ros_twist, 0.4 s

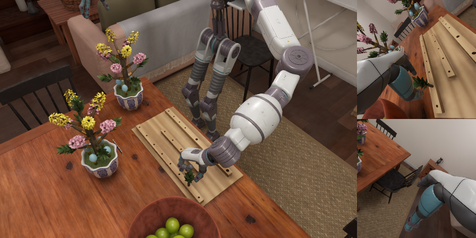R 469 -504 1114, 0 0 -100, 100 0 0, 119, tips 21 -14 152, 30 130 154, 6 130 155. L 705 570 902, 26 5 -97, -19 98 0, 35, tips 21 -20 153, 21 -97 155, 8 -54 92. Base. Camera 1083 948 1866, -42 -50 -76, -75 66 -1

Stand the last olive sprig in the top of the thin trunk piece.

right_twist: {linear: {x: 0.000, y: 0.000, z: 0.000}, angular: {x: 0.00, y: 0.00, z: 0.00}}
right_gripper: {position: 0.119}
right_thumb: {thumb_x: 0.000, thumb_y: 0.000, thumb_z: 0.000}
right_index: {index_x: 0.000, index_y: 0.000, index_z: 0.000}
right_middle: {middle_x: 0.000, middle_y: 0.000, middle_z: 0.000}
left_twist: {linear: {x: 0.000, y: 0.000, z: -0.028}, angular: {x: 0.00, y: 0.00, z: 0.00}}
left_gripper: {position: 0.035}
left_thumb: {thumb_x: 0.000, thumb_y: 0.000, thumb_z: 0.000}
left_index: {index_x: 0.000, index_y: 0.000, index_z: 0.000}
left_middle: {middle_x: 0.000, middle_y: 0.000, middle_z: 0.000}
cmd_vel: {linear: {x: 0.000, y: 0.000}, angular: {z: 0.000}}
